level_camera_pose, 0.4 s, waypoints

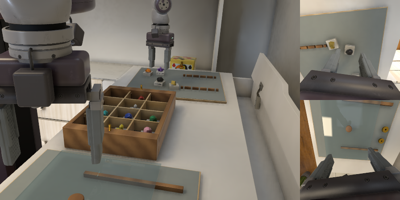R -116 189 299, 0 100 0, 100 0 6, 94. L 42 267 1047, 0 100 -1, -91 0 42, 52. Base. Camera 361, 1 37 93, 100 -2 0
R471547325500600500600500506094 L510567512500600499409500542052 B500500500

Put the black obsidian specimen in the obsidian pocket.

L512572515500600500408500539052
